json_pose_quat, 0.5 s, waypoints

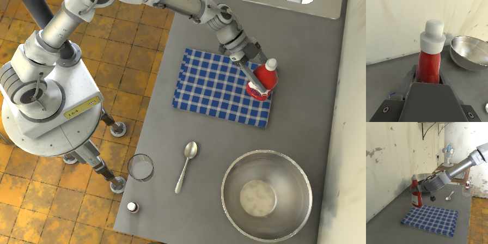R 358 614 173, 83 25 -50, 29 -96 0, 50. Camera 596 167 1174, -25 16 -96, 52 85 0
{"arm": {"position": [0.358, 0.614, 0.173], "rotation": [0.075, -0.856, -0.124, -0.496], "gripper": 0.050}}

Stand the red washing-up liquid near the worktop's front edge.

{"arm": {"position": [0.321, 0.403, 0.179], "rotation": [-0.065, -0.859, 0.114, -0.495], "gripper": 0.037}}
